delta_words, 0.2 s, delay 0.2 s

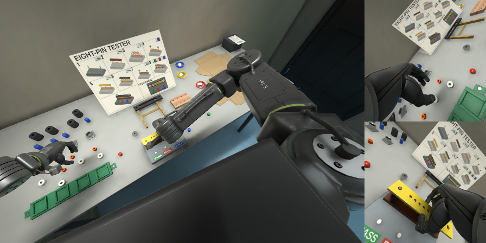R -100 553 264, 0 100 -3, -53 3 85, 17, tips 14 19 91, 15 58 92, 5 38 53, -9 35 47, -18 35 43. L -415 497 144, 0 100 0, 21 0 -98, 30, tips 13 -18 105, 20 -61 106, 6 -60 106, -8 -33 55, -18 -33 50. Base. Camera 1434, 0 86 51, 100 0 0

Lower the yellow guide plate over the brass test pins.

R down 10 near 1 close 15t501509496i502489495m500500500r500501499l500501499 L open 1t500500500i500499500m500500500r500500500l501500500
